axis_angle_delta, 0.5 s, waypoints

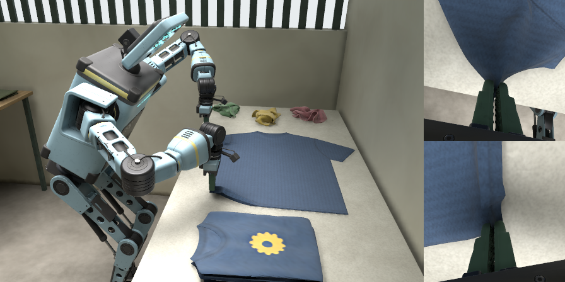R 487 -230 843, 0 -1 -100, 0 -100 1, 3. L 388 239 876, 0 0 -100, 1 -100 0, 5. Base. Camera 652 -1358 1540, -13 90 -41, 99 15 0

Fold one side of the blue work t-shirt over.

right position: 1.2 0.1 2.2; rotation: -0.84 0.44 0.33 0.1; gripper: 0.0
left position: 4.8 0.3 5.1; rotation: 0.35 0.84 0.41 0.1; gripper: 0.7
base: 0.0 0.0 0.0
